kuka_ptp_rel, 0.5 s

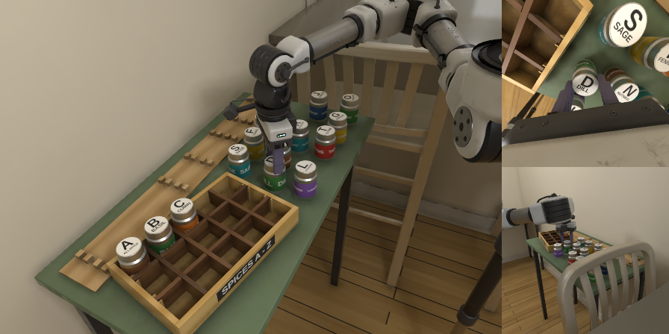R joints 63 100 -89 128 -82 85 21, 616 8 79, 1 -1 -100, 70 -72 1, 43. Torso joints 586. Base. Camera 297 578 585, 44 -65 -62, -86 -51 -7

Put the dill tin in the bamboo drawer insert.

PTP_REL {A1 0.73, A2 3.01, A3 6.15, A4 -1.07, A5 6.12, A6 3.08, A7 -1.04}
GRIP(34.4)
